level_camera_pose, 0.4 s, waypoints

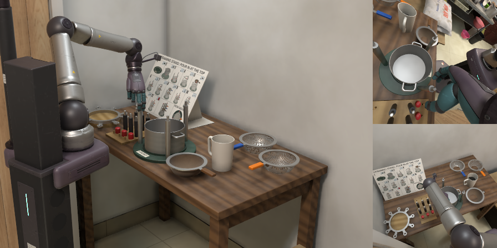R -188 741 2128, -5 97 25, 21 26 -94, 61, tips 14 9 125, 24 85 126, 6 84 125, -10 40 66, -21 40 59. Base. Camera 937, 0 36 93, 100 -1 0
R453685782495597525521526406061t500500500i500500500m500500500r500500500l500500500 B500500500

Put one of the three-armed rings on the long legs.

R449673801495598517529518406062t500499500i500501500l501500499
